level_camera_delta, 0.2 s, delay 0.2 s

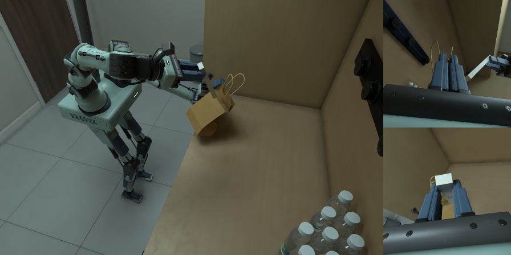R 20 399 667, 87 31 38, 28 30 -91, 22. L 119 580 888, 40 -75 -52, -92 -35 -20, 6. Camera 801, 0 68 73, 100 0 0

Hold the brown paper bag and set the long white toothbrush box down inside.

R467494502497503500495 L492492490512501474494
